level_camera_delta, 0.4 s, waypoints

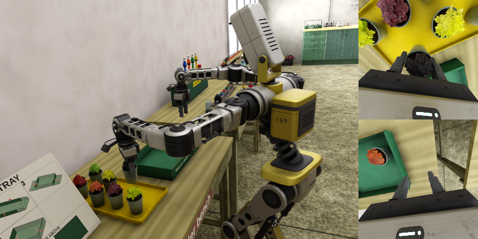R -18 492 1431, 0 100 0, 41 0 91, 50. L -242 557 959, 0 100 -1, -41 1 91, 58. Base. Camera 1454, -3 35 94, 100 9 0

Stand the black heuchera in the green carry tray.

L511474518500500500498
